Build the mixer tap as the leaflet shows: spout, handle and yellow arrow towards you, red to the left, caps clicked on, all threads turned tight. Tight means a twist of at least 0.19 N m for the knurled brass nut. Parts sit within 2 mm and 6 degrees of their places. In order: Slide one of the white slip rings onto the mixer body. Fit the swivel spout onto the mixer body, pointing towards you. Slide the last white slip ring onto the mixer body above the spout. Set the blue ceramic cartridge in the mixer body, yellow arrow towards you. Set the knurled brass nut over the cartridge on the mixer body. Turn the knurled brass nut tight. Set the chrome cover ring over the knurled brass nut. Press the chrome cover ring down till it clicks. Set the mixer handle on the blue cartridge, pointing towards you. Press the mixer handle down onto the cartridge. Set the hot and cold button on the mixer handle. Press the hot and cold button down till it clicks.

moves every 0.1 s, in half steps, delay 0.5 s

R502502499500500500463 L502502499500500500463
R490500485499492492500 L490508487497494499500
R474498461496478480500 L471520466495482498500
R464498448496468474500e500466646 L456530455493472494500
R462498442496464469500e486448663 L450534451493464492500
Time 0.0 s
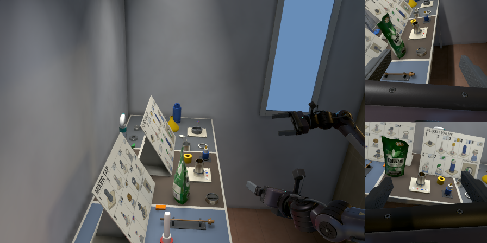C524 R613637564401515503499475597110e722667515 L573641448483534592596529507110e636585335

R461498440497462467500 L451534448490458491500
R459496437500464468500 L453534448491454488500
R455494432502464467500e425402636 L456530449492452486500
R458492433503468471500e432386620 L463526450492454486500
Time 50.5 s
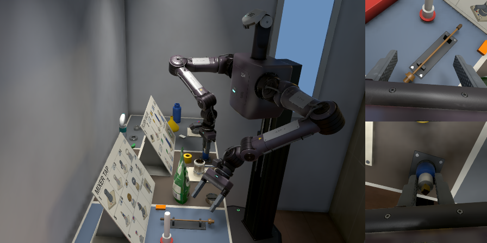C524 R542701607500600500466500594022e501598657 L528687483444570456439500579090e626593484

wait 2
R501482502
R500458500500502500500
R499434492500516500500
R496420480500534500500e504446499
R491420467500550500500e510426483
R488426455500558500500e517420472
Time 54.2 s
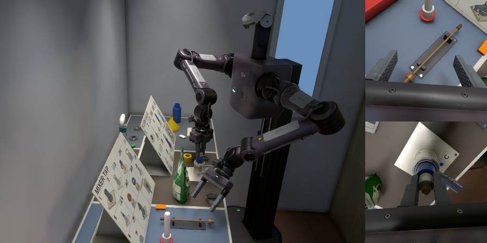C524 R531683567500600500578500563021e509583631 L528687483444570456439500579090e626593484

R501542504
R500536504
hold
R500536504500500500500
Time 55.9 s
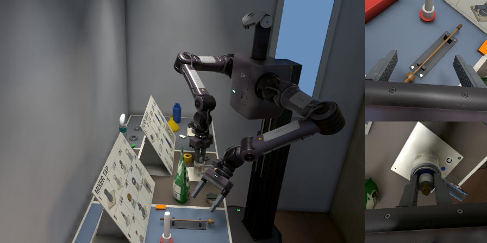C524 R531690568500600499578500562031e509587630 L528687483444570456439500579090e626593484

R501480502
R501454502
R501436504500498500500
R500426506500494500517
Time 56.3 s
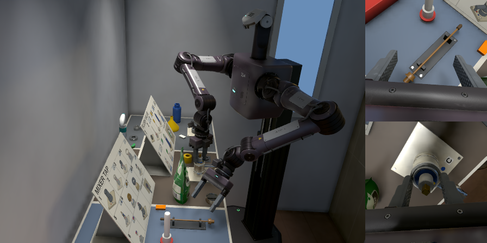C524 R531690568500600499578500562044e509587630 L528687483444570456439500579090e626593484

R498414516502486499500e503440525
R496406527502476499500e512412536
R490410545500470500500e511416554
R487420564500468500500e504436574
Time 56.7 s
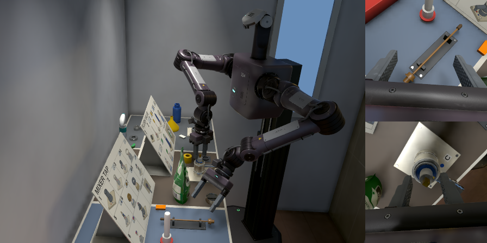C524 R531683568500600499578500562044e509584631 L528687483444570456439500579090e626593484

R479436577500466500500
R475450588500466500500
R470466592502464499500
R469476594502464499500
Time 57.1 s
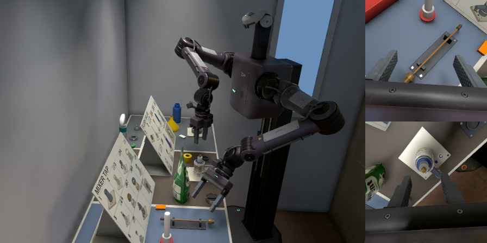C524 R530663572500600500569500573054e510570637 L528687483444570457439500579090e626593484

R467488595500464500500e522474597
R465496596500464500500e534470594
R463500595500464500500e531488589
R460506594500464500500
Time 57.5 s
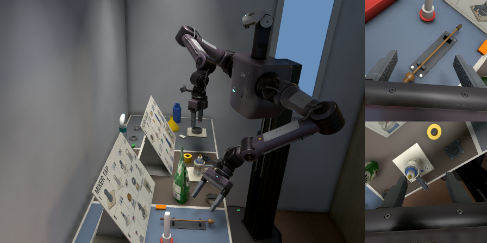C524 R525649589500600499547501588061e511559656 L528687483444570457439500579090e626593484

R456512595501464502500
R454516596503464501500
R454520596503466501500e529522572
R456522593500466500500e532526569
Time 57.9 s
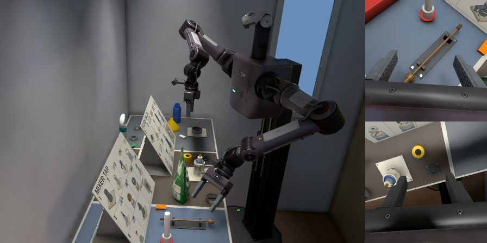C524 R517646610501600499521500598061e515554679 L528687483444570457439500579090e626593484

R453524592500466500500e532530563
R452528590501466502500e527540556
R452530590501468502500
R452532590503470501500
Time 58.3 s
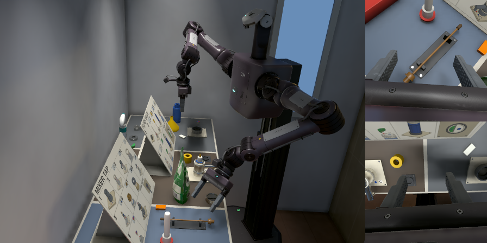C524 R507649631501600500494500600061e520558698 L528687483444570456439500579090e626593484

R452532590503472501500
R454534590500472500500
R453536588500474500500
R453536588501474502500
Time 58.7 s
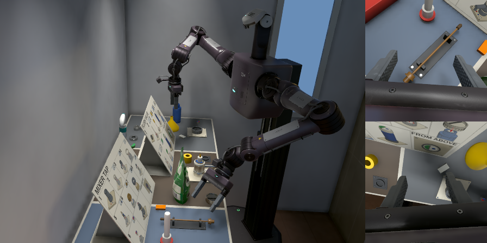C524 R496655651501600499468501595061e527566713 L528687484444570456439500579090e626593484

R454538585501476502500e509540518
R454540585501478502500e506542515
R457546586501480502500e501536508
R456546584501480502500e494526500
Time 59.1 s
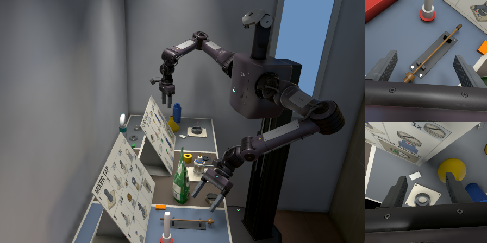C524 R485662671501600499449501586061e533575722 L528687483444570456439500579090e626593484

R459550581501482502500e490524497
R460556577501484502500e481522490
R466564572500484500500e478522487
R472568559500486500500e474526484
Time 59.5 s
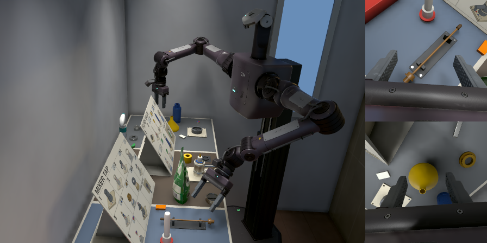C524 R475671690501600500435501576061e535583726 L528687484444570456439500579090e626593484

R481564540501490502500e480526487
R489554522501492502500e486526491
R497530508
hold
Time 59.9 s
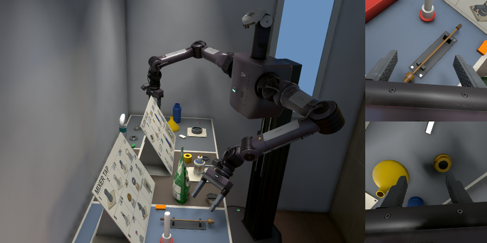C524 R466682709501600500425501567061e533588726 L528687484444570456439500579090e626593484

hold
hold
hold
hold
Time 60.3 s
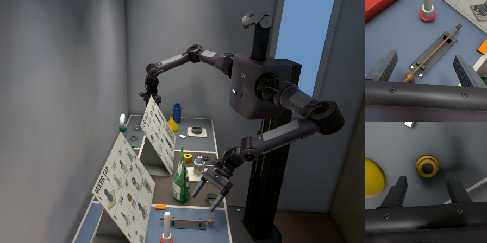C524 R462696717501600500421501561061e528594723 L528687484444570456439500579090e626594484

R502502499
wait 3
R503536503
R502568506498500501500e487530488
R502570506
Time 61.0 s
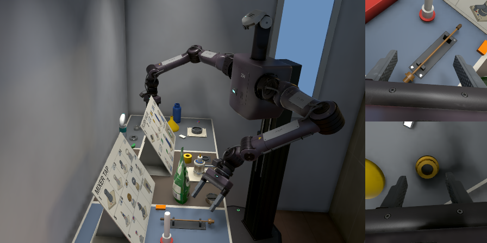C524 R462696716500600500421500561061e528595723 L528687484444570456439500579090e626594484

R501552504
R503526501
hold
R502500499
R500502500501500502474
